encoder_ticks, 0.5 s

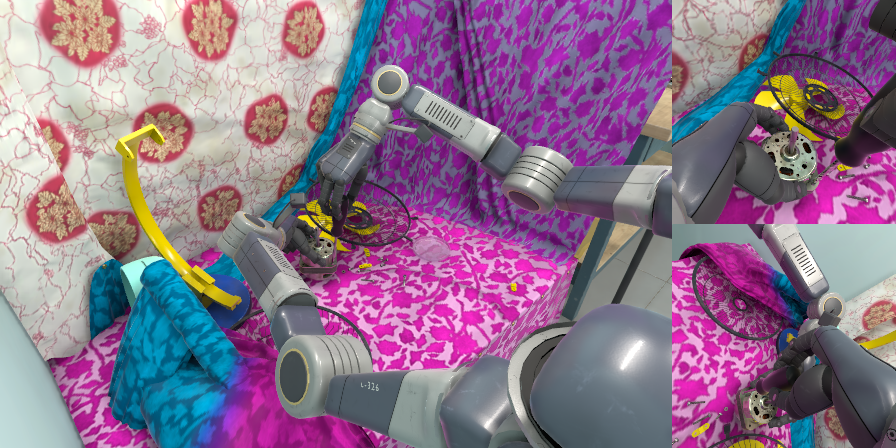R joints 9 75 -38 45 78 -93 -72, 614 -35 185, 11 8 -99, -12 99 7, 20, tips 15 28 124, 24 63 125, 6 64 125, -10 43 56, -22 42 51. L joints 3 63 -33 28 77 -60 -14, 675 -15 60, -28 -58 -76, -91 43 0, 68, tips 15 -6 125, 24 -88 126, 7 -89 126, -11 -43 56, -22 -42 51. Torso joints 479. Camera 73 441 675, 61 -52 -59, -66 -75 -2
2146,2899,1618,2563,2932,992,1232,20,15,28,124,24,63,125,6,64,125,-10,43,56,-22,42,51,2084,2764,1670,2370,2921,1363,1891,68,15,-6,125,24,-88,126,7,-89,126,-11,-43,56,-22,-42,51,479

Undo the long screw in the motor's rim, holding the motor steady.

2145,2899,1619,2559,2934,986,1213,25,15,25,124,23,66,124,6,67,125,-10,43,56,-21,41,51,2084,2765,1670,2371,2921,1363,1892,53,19,-49,116,22,-67,124,6,-65,120,-11,-43,56,-21,-41,51,479
